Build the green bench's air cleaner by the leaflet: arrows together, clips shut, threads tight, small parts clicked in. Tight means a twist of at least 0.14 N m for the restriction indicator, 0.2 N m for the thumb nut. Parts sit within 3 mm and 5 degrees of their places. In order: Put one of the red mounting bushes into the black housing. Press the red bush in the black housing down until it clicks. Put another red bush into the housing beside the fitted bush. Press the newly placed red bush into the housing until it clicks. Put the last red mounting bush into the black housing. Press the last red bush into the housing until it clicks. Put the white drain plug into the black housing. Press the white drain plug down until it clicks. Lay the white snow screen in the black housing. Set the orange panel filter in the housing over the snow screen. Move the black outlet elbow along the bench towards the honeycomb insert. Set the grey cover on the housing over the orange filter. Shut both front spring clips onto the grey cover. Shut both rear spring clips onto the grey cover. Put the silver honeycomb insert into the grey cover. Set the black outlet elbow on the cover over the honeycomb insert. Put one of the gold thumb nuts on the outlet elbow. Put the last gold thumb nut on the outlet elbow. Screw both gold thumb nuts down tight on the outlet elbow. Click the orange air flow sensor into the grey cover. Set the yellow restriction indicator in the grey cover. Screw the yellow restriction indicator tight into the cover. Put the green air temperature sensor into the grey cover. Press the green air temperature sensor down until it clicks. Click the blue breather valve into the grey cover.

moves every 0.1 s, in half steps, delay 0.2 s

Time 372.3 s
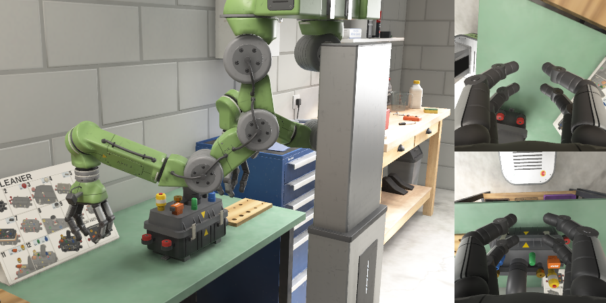C513 R500612619500600501443501418037t518474646i518526646m482526647r482474647e569576643 L408626564500600500404500529032t518524646i518476647m482476647r482524647e483582561

hold
hold
hold
R501500501
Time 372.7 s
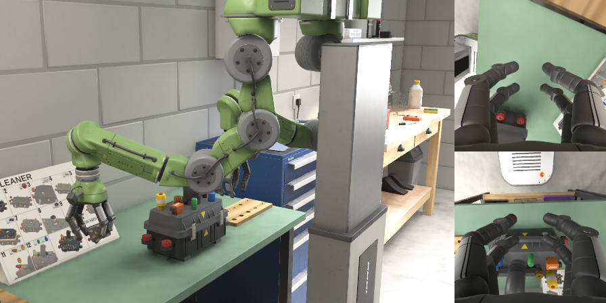C513 R501612618500600500443500418037t518474646i518526646m482526647r482474647e568576643 L409626564500600500404500529032t518524646i518476647m482476647r482524647e483582561

R501500501
hold
hold
hold
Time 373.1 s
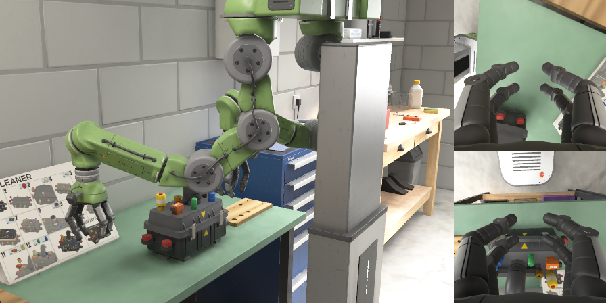C513 R500612618500600500443500418037t518474646i518526646m482526647r482474647e568576643 L408626564500600500404500529032t518524646i518476647m482476647r482524647e483582561

hold
hold
hold
hold
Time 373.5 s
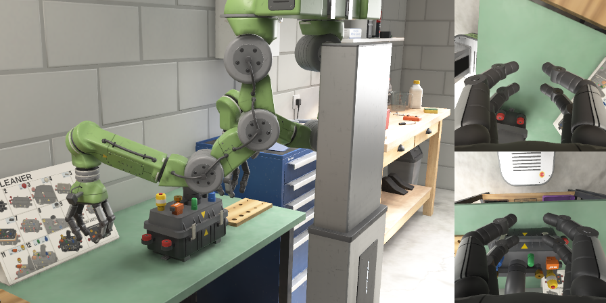C513 R500612618500600500443500418037t518474646i518526646m482526647r482474647e568576643 L409626564500600500404500529032t518524646i518476647m482476647r482524647e483582561

hold
hold
hold
hold
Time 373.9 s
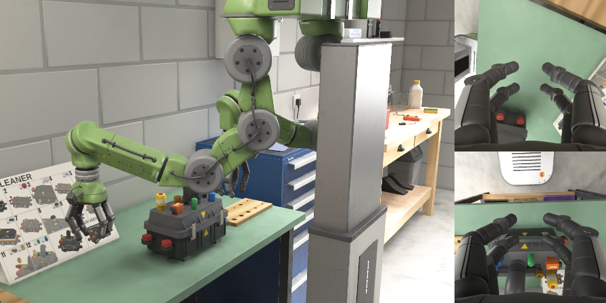C513 R500612618500600500443500418037t518474646i518526646m482526647r482474647e568576643 L409626564500600500404500529032t518524646i518476647m482476647r482524647e483582561

done
